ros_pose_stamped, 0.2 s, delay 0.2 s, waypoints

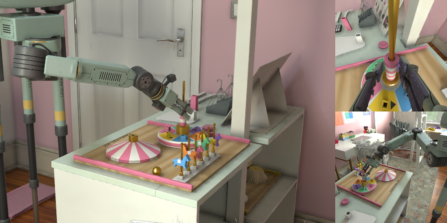R 624 317 879, 8 79 -61, 100 -8 1, 36. Base. Camera 1714 -915 1364, -66 70 -28, 72 69 1
pose: {position: {x: 0.6238, y: 0.3170, z: 0.8795}, orientation: {x: -0.659, y: -0.609, z: -0.330, w: 0.295}}
gripper: {position: 0.0358}
base: {forward: 0.0000, left: 0.0000, turn_left: 0.000}

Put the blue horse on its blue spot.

pose: {position: {x: 0.6232, y: 0.2888, z: 0.8986}, orientation: {x: -0.659, y: -0.611, z: -0.327, w: 0.292}}
gripper: {position: 0.0394}
base: {forward: -0.0006, left: 0.0002, turn_left: 0.000}
